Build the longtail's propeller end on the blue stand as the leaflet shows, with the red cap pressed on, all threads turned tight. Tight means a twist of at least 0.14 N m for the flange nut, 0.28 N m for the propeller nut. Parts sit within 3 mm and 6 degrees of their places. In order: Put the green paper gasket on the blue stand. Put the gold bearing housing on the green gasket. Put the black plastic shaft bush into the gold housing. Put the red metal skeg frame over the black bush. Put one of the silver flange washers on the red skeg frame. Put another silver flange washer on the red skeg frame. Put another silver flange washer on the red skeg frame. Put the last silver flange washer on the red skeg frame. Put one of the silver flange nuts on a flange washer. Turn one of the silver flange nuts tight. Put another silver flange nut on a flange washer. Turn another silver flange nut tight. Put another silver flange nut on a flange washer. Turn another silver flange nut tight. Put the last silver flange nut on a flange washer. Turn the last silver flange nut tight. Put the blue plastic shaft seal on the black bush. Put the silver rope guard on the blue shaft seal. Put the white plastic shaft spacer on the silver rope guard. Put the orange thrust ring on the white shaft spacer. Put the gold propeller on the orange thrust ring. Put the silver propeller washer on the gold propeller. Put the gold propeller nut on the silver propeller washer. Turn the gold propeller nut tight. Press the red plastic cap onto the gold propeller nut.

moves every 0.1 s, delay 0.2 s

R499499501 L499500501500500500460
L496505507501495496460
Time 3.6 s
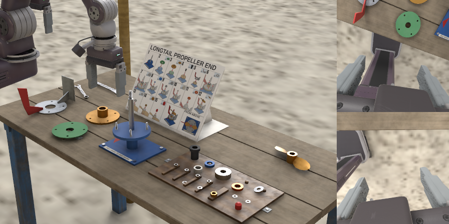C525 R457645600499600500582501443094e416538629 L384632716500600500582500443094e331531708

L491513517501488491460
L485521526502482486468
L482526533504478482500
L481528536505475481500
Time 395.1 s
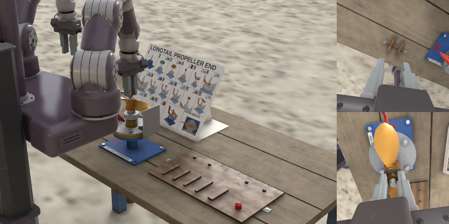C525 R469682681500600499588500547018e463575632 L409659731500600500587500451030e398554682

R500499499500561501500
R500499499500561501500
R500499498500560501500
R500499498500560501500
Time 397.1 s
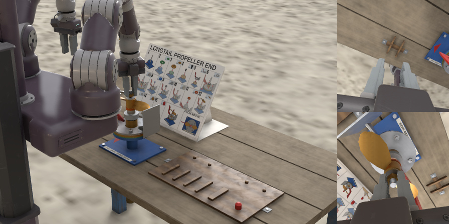C525 R469682681499600500408499461030e463575632 L409659731500600500587500451030e398554682

hold
R500499499500495500500
R500498499500475500500
R500498499500454499500
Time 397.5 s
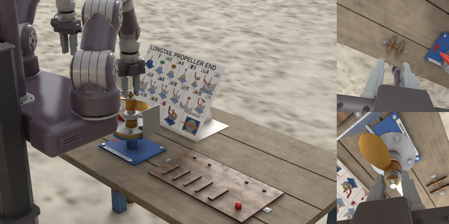C525 R469682681499600500411499455030e463575632 L409659731500600500587500451030e398554682

R500498499501443499500
R500499499501441500500
R500499499500441500500
R500499499500441500500
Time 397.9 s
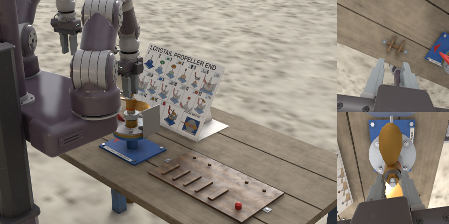C525 R469682681500600500462500407030e463575631 L409659731500600500587500451030e398554682

R500499499501441500500
R500499499501441500500
R500499499501441499500
R500499499500441499500
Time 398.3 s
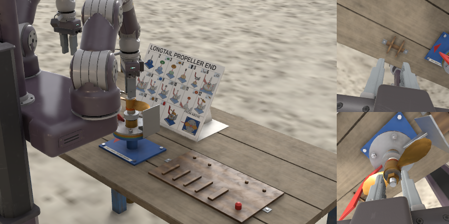C525 R469682681499600500546500411030e463575632 L409659731500600500587500451030e398554682

R500499499500440500500
R500499499500441500500
R500499498501441500500
R499499498501441500500
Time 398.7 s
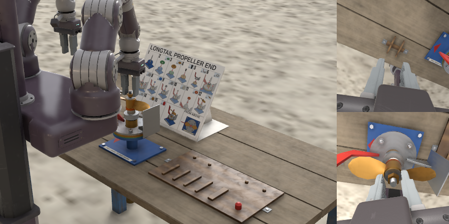C525 R469682681499600499598500479030e463575632 L409659731500600500587500451030e398554682

R499499498501441500500e500498503 Le500502501
R499499498501440499500
R500499498501440499500
R500499499500441499500
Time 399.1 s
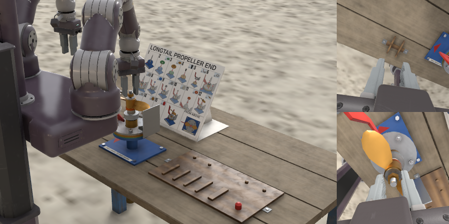C525 R469682681499600500579501561030e463575632 L409659731500600500587500451030e398554682

R500499498500441500500
R500499498501441500500
R500499498501441500500
R500499498501441499500
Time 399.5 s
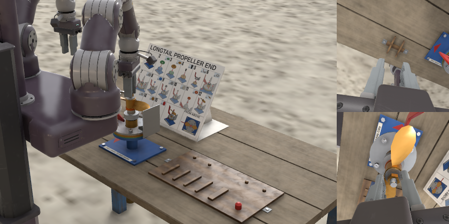C525 R469682681499600500493500600030e463575632 L409659731500600500587500451030e398554682

R500499498501441499500
R500499498501445500500
R500499498500465500500
R501499499500487500470
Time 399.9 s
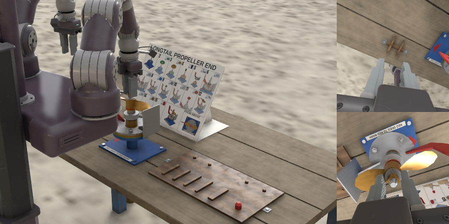C525 R469682681500600500427500569030e463574632 L409659731500600500587500451030e398554682

hold
hold
hold
R500499499500504500500
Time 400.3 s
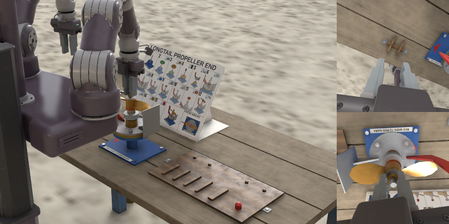C525 R469682681500600499420500560018e463575632 L409659731500600500587500451030e398554682

R500499499500524500500
R500499499500546500500
R500499499500557500500
R500499499500559500500
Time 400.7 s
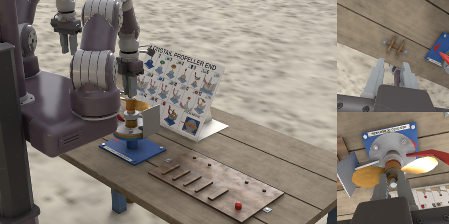C525 R469682681500600500454500589018e463575632 L409659731500600500587500451030e398554682

R500499499500559501500
R500499499500559501500
R500499499499560501500
R501499498499560500500
